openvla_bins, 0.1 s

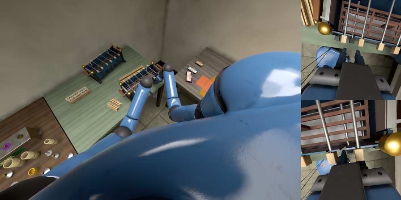R 68 -167 909, -24 23 94, 73 -60 33, 29. L -74 -52 789, -24 22 95, 73 -60 32, 28. Base. Camera 810, 0 -43 -90

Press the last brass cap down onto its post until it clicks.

128 128 128 128 128 128 78 126 131 139 128 128 128 77 128 128 128
